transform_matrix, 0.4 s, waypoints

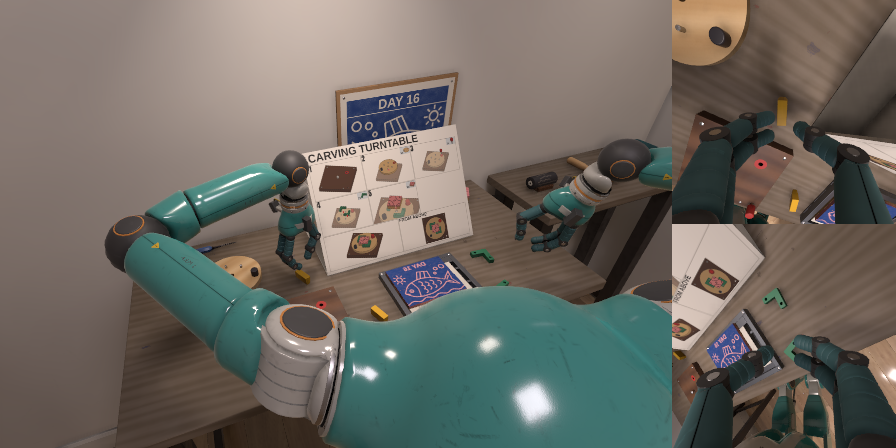R 415 -247 950, 27 30 -91, -28 -88 -38, 22, tips 0 -20 145, 12 19 147, -12 19 147. L 477 251 891, 1 0 -100, 66 -75 0, 20, tips 0 19 146, 12 -18 146, -12 -18 146. Base. Camera -184 195 1471, 80 -3 -59, -7 -100 -4
right matrix: 0.919 -0.281 0.275 0.415 -0.361 -0.882 0.304 -0.247 0.157 -0.379 -0.912 0.950; gripper: 0.022; thumb: 0.000 -0.020 0.145; index: 0.012 0.019 0.147; middle: -0.012 0.019 0.147
left matrix: 0.754 0.657 0.007 0.477 0.657 -0.754 0.004 0.251 0.008 0.001 -1.000 0.891; gripper: 0.020; thumb: 0.000 0.019 0.146; index: 0.012 -0.018 0.146; middle: -0.012 -0.018 0.146
base: 0.000 0.000 0.000

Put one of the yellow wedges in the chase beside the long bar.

right matrix: 0.919 -0.282 0.275 0.415 -0.361 -0.882 0.303 -0.248 0.157 -0.378 -0.912 0.950; gripper: 0.021; middle: -0.012 0.018 0.146
left matrix: 0.753 0.658 0.008 0.476 0.658 -0.753 0.004 0.253 0.009 0.003 -1.000 0.883; index: 0.012 -0.019 0.147; middle: -0.012 -0.019 0.147
